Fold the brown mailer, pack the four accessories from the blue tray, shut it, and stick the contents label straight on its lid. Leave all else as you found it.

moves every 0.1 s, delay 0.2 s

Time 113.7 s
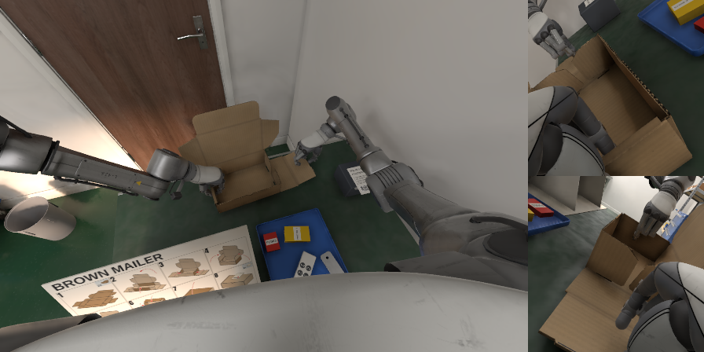C558 R543677374484597483408480468021t515524622i517576624m506547581r489544572e583616311 L457673339497600500406497467003t515469634i519449632m507451563r489454560e379562302 E491557

R506504501 Lt502480495
R503507500 Lt502480494
R501508499t501503499 Lt502480494
R499504499t500501500 Lt502480494
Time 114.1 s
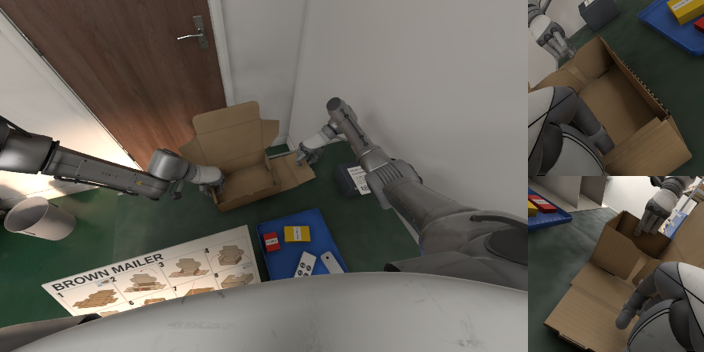C558 R546680375484597483408479468014t517531621i517576624m506547581r489544572e582615312 L457673339497600500406497467003t515469634i519449632m507451563r489454560e379562302 E491557

Rt500499500 Lt502480494
Rt500498501 Lt502480494
Rt500497501 Lt502480494
Rt499496501 Lt502480495
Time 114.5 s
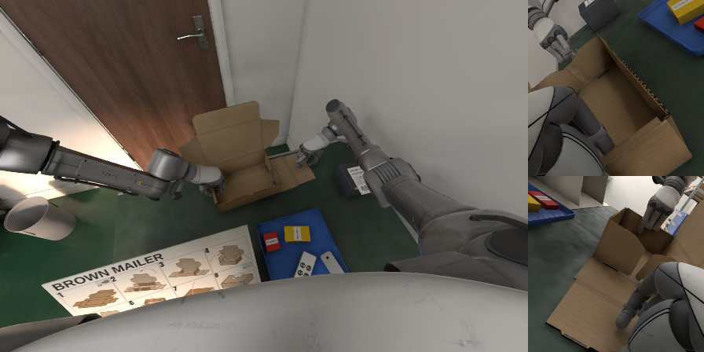C558 R546682375484597483408479467014t517532621i517576624m506547581r489544572e581615313 L457673339497600500406497467003t515469634i519449632m507451563r489454560e379562302 E491557

Rt499495501 Lt502480495
R499499500 Lt502480494
Rt499495501 Lt502480494
Lt502480494
Lt502480494
